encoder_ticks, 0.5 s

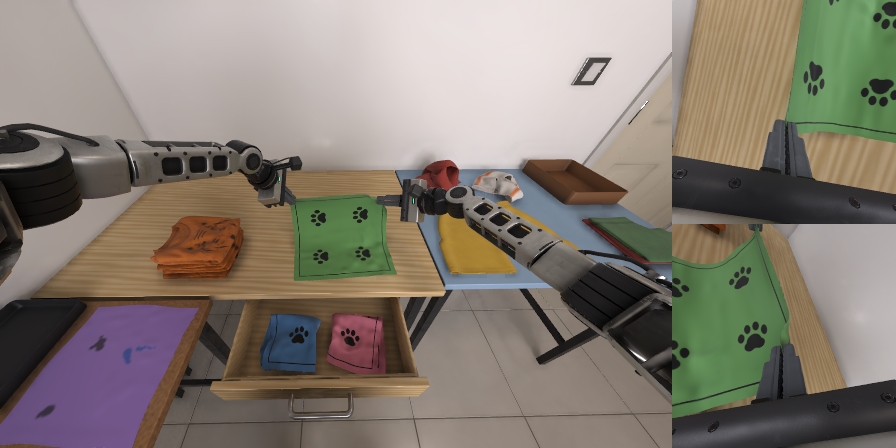R joints 55 32 -57 57 120 -37 -128, 661 -136 939, 55 74 -38, 61 -6 79, 2. L joints 93 25 -114 63 103 -38 -59, 658 130 945, 45 -30 -84, -88 -1 -47, 2. Torso joints 449. Base. Head 0 42. Camera 124 0 1329, 74 0 -67, 0 -100 0
2670,2409,1399,2698,3413,1623,588,2,3106,2335,748,2761,3220,1615,1377,2,449,0,0,2048,2047,2525

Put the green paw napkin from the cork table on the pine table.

2679,2439,1368,2722,3430,1575,544,0,3164,2375,657,2912,3123,1698,1536,0,448,0,0,2048,2046,2525
